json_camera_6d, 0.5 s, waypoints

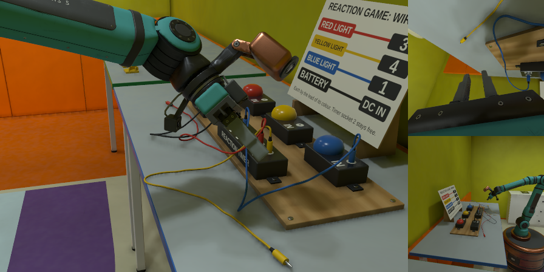R 89 24 661, 65 75 -12, 18 0 98, 26. Camera 418, 1 -92 -39
{"arm": {"position": [0.089, 0.024, 0.661], "rotation": [-0.742, 0.658, 0.131, 0.175, 0.002, 0.985], "gripper": 0.026}}

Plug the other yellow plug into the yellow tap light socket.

{"arm": {"position": [0.102, 0.093, 0.616], "rotation": [-0.405, 0.533, 0.743, 0.755, -0.264, 0.600], "gripper": 0.026}}
